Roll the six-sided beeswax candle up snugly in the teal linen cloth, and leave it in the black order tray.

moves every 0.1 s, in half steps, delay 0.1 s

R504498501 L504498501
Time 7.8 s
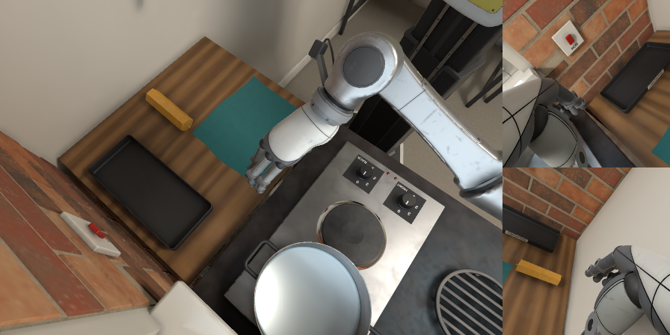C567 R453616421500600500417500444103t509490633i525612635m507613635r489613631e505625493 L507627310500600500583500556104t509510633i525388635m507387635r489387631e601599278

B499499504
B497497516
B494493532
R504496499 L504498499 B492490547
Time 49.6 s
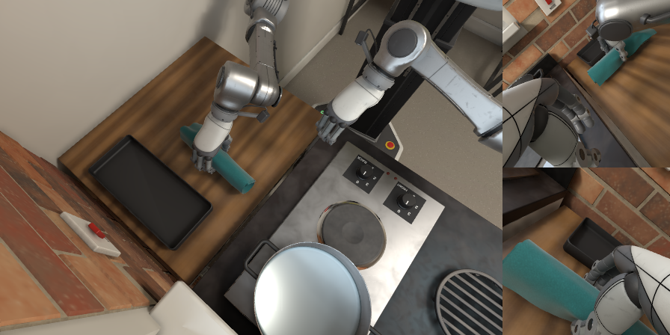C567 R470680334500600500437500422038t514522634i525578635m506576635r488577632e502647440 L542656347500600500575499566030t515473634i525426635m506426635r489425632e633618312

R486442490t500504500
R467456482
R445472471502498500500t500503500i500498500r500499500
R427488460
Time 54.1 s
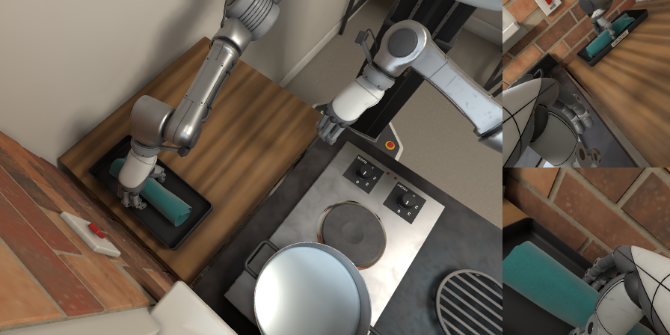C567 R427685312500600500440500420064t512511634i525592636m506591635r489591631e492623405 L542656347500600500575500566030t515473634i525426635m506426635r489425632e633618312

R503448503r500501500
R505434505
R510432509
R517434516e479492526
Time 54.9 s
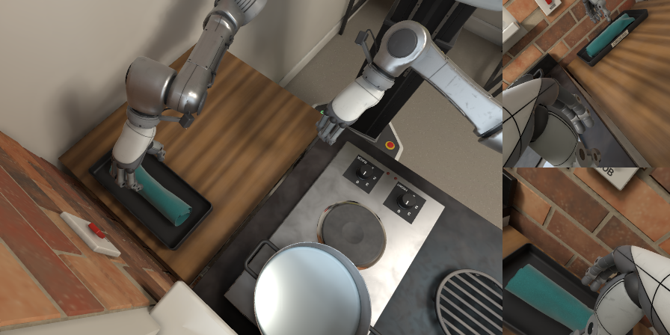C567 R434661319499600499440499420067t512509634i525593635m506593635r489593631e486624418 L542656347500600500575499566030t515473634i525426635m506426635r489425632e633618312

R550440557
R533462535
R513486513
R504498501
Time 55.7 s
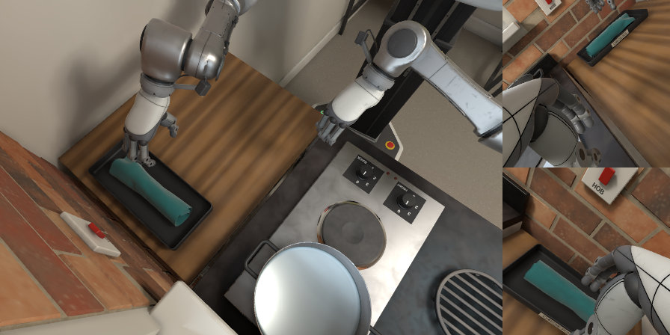C567 R441651329500600500440500420067t512509634i525593635m506593635r489593631e484626429 L542656347500600500575499566030t515473634i525426635m506426635r489425632e633618312

hold
R502496500
hold
hold
hold
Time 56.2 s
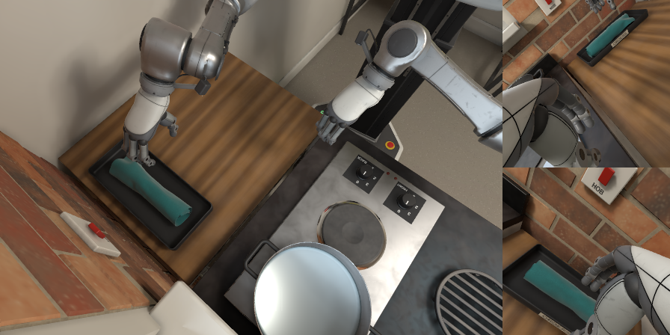C567 R441651329500600500440500420067t512509634i525593635m506593635r489593631e484626429 L542656347500600500575499566030t515473634i525426635m506426635r489425632e633618312

hold
hold
hold
hold
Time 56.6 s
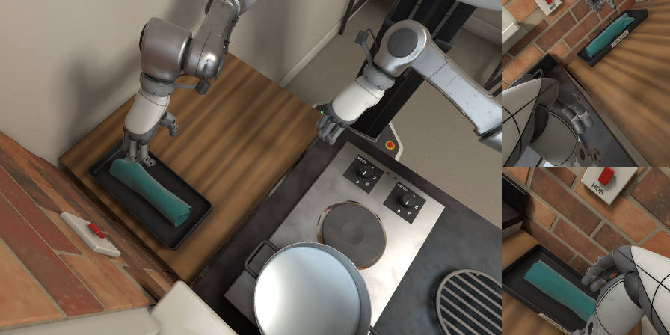C567 R441651329500600500440500420067t512509634i525593635m506593635r489593631e484626429 L542656347500600500575500566030t515473634i525426635m506426635r489425632e633618312

hold
hold
hold
hold
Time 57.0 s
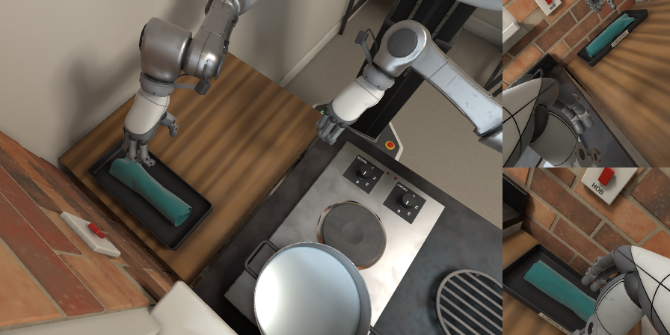C567 R441651329500600500440500420067t512509634i525593635m506593635r489593631e484626429 L542656347500600500575499566030t515473634i525426635m506426635r489425632e633618312

done
